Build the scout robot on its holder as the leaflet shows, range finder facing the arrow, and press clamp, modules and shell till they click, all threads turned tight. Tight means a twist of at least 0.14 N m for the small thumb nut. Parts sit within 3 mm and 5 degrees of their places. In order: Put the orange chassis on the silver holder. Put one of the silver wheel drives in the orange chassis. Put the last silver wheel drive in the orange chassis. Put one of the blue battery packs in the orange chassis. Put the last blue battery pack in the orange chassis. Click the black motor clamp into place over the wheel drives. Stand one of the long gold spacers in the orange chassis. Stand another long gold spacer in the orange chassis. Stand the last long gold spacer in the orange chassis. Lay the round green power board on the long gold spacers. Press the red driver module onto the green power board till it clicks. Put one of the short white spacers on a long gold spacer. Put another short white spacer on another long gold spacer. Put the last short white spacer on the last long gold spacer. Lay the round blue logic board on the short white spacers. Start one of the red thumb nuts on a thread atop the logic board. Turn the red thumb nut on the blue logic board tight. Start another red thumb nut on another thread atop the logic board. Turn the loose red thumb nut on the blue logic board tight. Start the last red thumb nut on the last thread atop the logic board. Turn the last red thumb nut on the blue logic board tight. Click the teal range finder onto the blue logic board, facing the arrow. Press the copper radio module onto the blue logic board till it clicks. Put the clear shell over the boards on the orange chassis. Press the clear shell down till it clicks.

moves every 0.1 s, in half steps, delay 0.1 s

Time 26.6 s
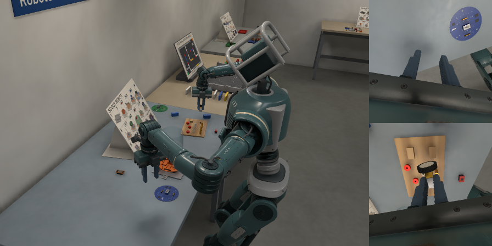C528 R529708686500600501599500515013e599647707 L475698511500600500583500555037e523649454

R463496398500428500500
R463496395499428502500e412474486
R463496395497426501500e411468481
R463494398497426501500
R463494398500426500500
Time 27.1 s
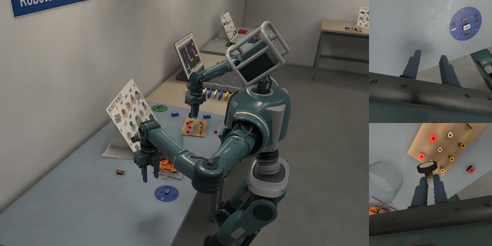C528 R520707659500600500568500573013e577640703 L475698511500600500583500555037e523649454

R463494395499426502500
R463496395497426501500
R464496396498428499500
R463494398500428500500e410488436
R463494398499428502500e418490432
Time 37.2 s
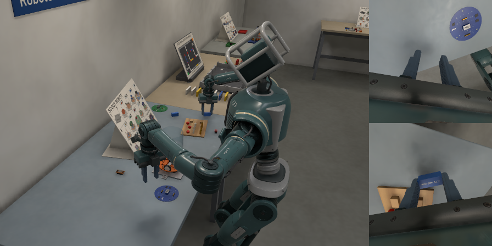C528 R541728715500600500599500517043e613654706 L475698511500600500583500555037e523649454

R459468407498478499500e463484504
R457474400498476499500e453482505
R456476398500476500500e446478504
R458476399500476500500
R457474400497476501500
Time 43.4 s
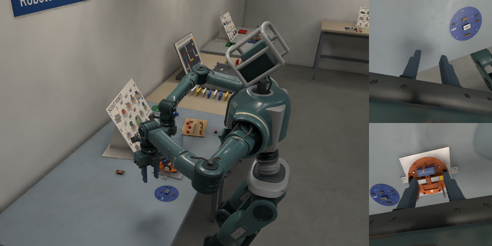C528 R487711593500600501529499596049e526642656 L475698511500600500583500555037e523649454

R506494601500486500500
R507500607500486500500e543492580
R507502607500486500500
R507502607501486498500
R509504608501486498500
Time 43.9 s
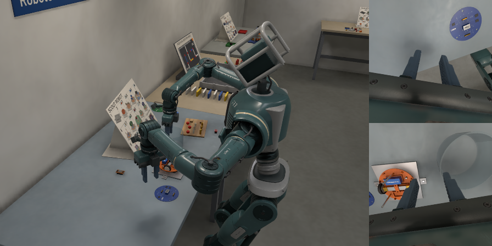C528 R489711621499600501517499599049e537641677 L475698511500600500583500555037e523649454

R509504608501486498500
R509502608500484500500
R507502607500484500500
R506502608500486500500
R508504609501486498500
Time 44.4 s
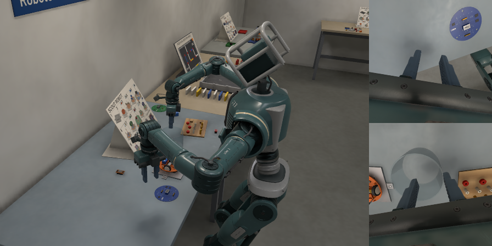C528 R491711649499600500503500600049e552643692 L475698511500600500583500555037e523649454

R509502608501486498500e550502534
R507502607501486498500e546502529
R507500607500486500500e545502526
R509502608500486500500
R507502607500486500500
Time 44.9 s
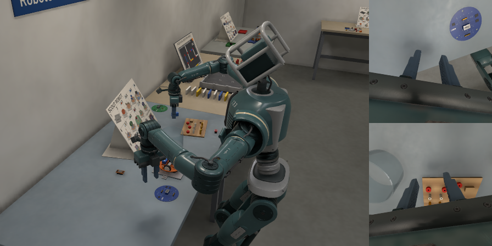C528 R493712677500600500490500600049e564644699 L475698511500600500583500555037e523649454

R507502607500484500500
R508502605500484500500
R508502605503486499500
R507502607503486499500
R507504607500486500500
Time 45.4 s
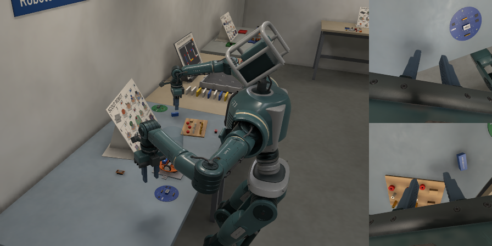C528 R495712705500600500477500597049e570647702 L475698511500600500583500555037e523649454

R508512602500486500500
R507520589503488499500
R504532558503492499500
R501540527502496501500
R500530507500498500500
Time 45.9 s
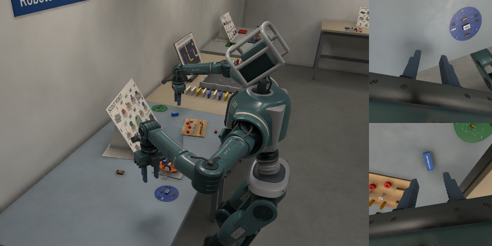C528 R496719724500600500469500595049e567652701 L475698511500600500583500555037e523649454

hold
hold
hold
hold
R499518497500500500477
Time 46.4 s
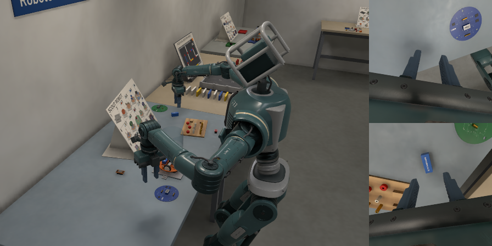C528 R496720724500600500468500595049e567652701 L475698511500600500583500555037e523649454

R499536494
R499550494500498500500
R499550494
R501542496e495512497
R499532497e493504495
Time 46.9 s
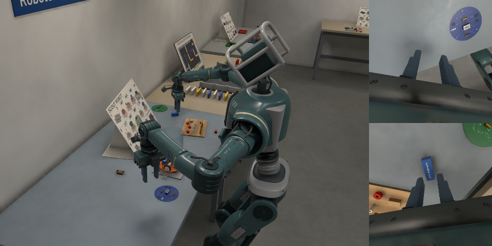C528 R496731723500600500468500595026e565657700 L475698511500600500583500555037e523649454

R500518500e497504498
hold
hold
hold
hold
hold
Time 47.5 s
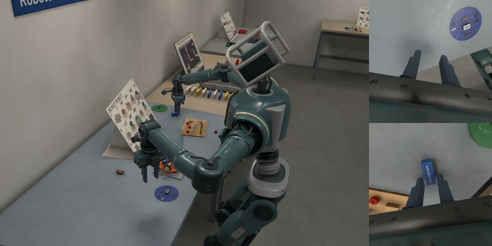C528 R496734723500600500468500595026e565657700 L475698511500600500583500555037e523649454

R500500500500500500474
hold
hold
hold
R500488500
R500468500
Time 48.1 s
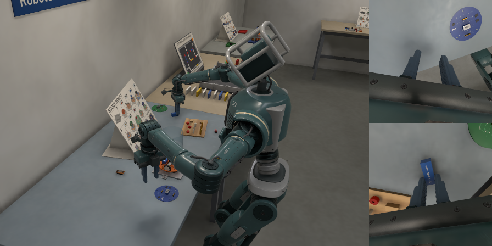C528 R496733723500600500467500595017e565657700 L475698511500600500583500555037e523649454

R497450498
R497442491500498500500
R494442474500496500500
R486446449500492500500
R480458423500486500500
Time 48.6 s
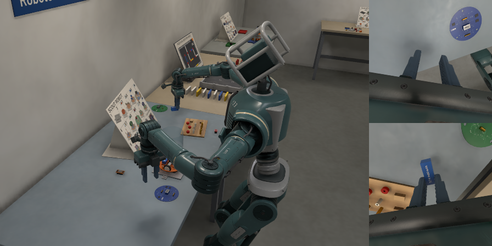C528 R495720719500600500466500594017e568651701 L475698511500600500583500555037e523649454

R474472403500482500500
R473482394498482499500
R471484393498482499500
R471486390500480500500e465482481
R472486392500480500500
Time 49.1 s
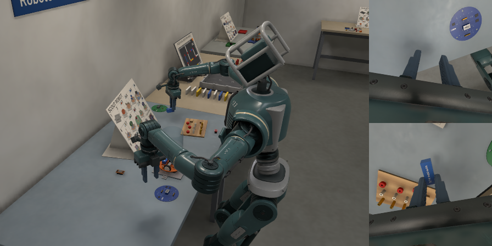C528 R489713694500600501451499587017e562647699 L475698511500600500583500555037e523649454

R472484392499482502500
R473486394497482501500
R474484393498480499500
R481484390500480500500
R488484390500480500500
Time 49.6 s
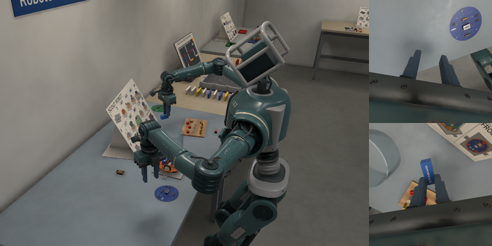C528 R482710665500600500436500577017e550644691 L475698511500600500583500555037e523649454

R496484388500480500500e462486464
R504484391500480500500e464482464
R512484390499478502500e465480462
R523484392497478501500e470486465
R532484393498478499500
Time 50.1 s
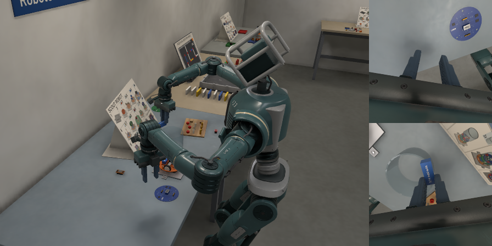C528 R483705636499600501423499564017e541640681 L475698511500600500583500555037e523649454

R533484394500480500500
R535484395500480500500
R539484396500478500500
R539484396498478499500
R539486396498478499500
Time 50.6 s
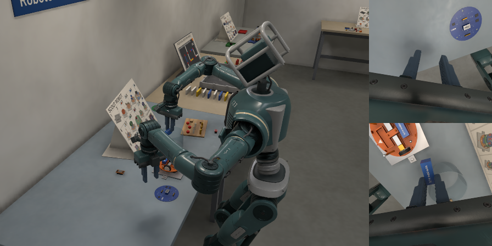C528 R492701609499600501412499548017e533637669 L475698511500600500583500555037e523649454

R538488398500480500500
R534504412500482500500
R526528433499486502500
R515548460497490501500
R508556481e490520483
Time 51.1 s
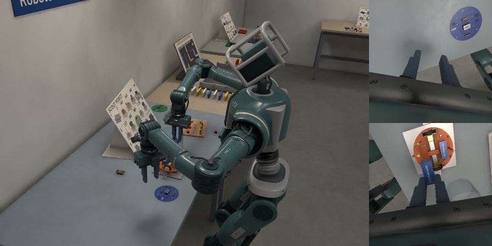C528 R501704587499600501406499533017e526639656 L475698511500600500583500555037e523649454

R502556494e492522490
R501556498500500500500
R500554500
R499552502
R499538502
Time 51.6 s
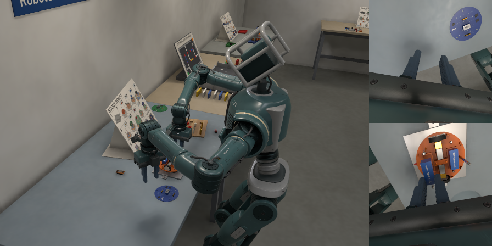C528 R501718585499600500405499532017e524645654 L475698511500600500583500555037e523649454

R500518500
hold
hold
R501502503
R502504504500502500500
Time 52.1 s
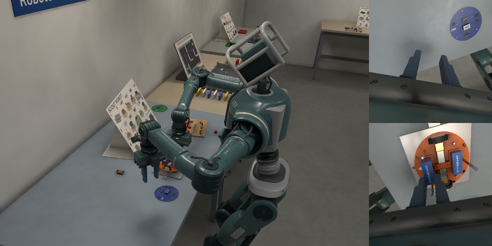C528 R501722585499600500405499532017e524647654 L475698511500600500583500555037e523649454

R501510503
R500514500
R500516500
R500516500
R500516500
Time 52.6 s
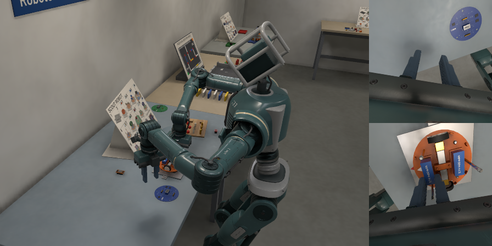C528 R501725586499600500406499533017e524649654 L475698511500600500583500555037e523649454

R500516500
hold
hold
hold
R500502500500500500510
R500502500500500500506
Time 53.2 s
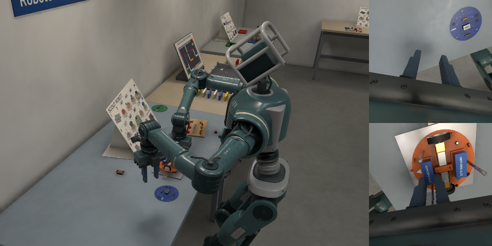C528 R501727586499600500406499533020e524650654 L475698511500600500583500555037e523649454

hold
hold
hold
hold
R500480500
R500458500
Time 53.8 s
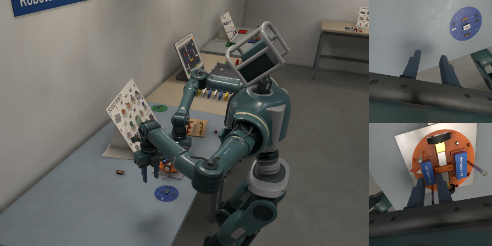C528 R501726586499600500406499533023e524649654 L475698511500600500583500555037e523649454

R500436500
R500428500
R500432500
R500448500
R500472500
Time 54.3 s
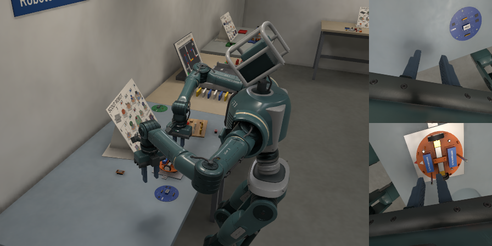C528 R501710586499600500406499533023e526641656 L475698511500600500583500555037e523649454

R500490500
R500500500
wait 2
B498498505
B497493514
B495487525
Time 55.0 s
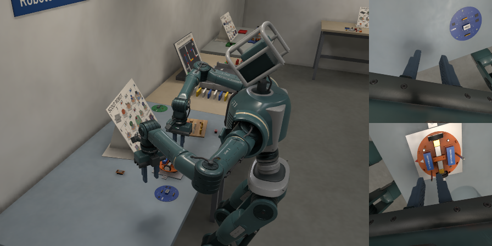C528 R502709585499600500405499532023e525640655 L476698511500600500583500556037e526649453

B494482535
B493477544
B492473552
B490469559
B489466565
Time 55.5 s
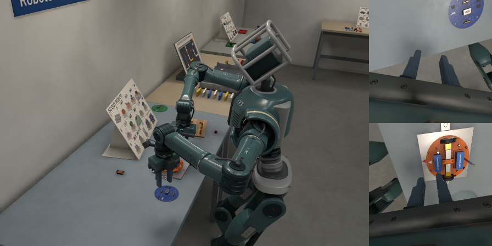C528 R507709581499600500402499517023e520640654 L493698504500600500573500568037e554649455

B489464571
B489463573
B489461575
B489461575
B489461575
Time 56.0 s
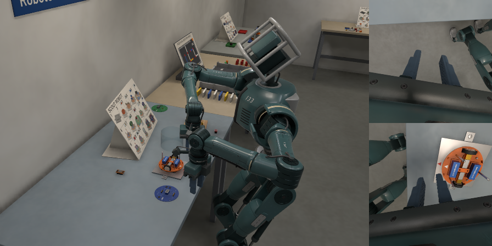C528 R519709576499600500400499491023e511640650 L525698498500600500553500585037e597649467

B489463571
B490465567
B490469562
B491472555
B492476548
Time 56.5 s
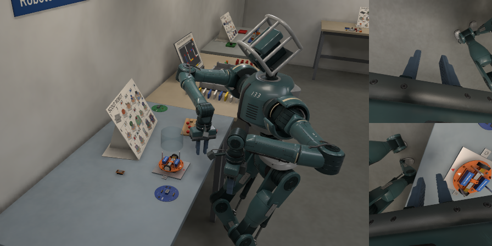C528 R530709575499600500406499467023e505640644 L555698500500600500530500595037e632649487

B494480538
B495486528
B497491518
B499496508
hold
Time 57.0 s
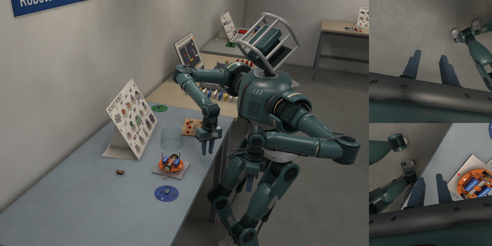C528 R535709575499600499410499457023e503640642 L568698504500600500520500598037e643649497

hold
hold
hold
R489500524500504500515
R476502549498510499500
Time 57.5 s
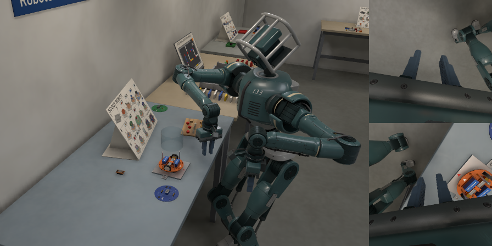C528 R535709575499600500410499457023e502640643 L568698503500600500520500598037e643649497

R463502576497516498500
R457504592497520498500
R453504601498522499500
R453504601498522499500
R452502603498522499500
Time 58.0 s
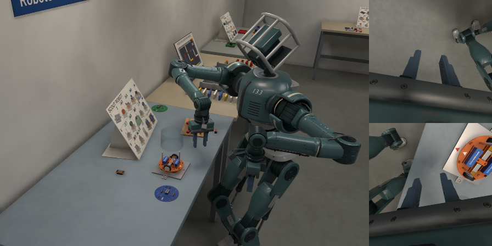C528 R524710597500600497404499472038e495640670 L568698503500600500520500598037e643649497

R452502603498522499500e505500624
R451502600497522501500e515504627
R452504603497522501500e528508623
R452504603498522499500
R450504602498520499500
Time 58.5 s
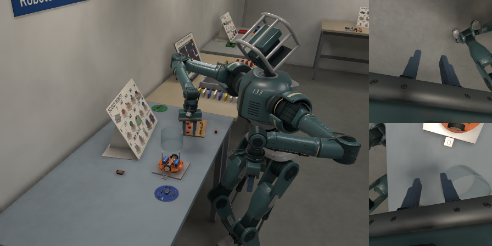C528 R512710624500600493400499492038e501642704 L568698503500600500520500598037e643649497

R452504603498520499500
R452504603497522501500
R450504602497522501500
R449504600499522502500
R449504600499522502500
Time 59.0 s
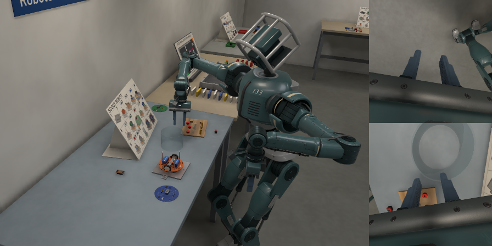C528 R499711650499600490401500511038e518649731 L568698503500600500520500598037e643649497

R449504600497522501500
R449504600497522501500
R447504599497522501500
R444502600499522502500
R444502600499522502500
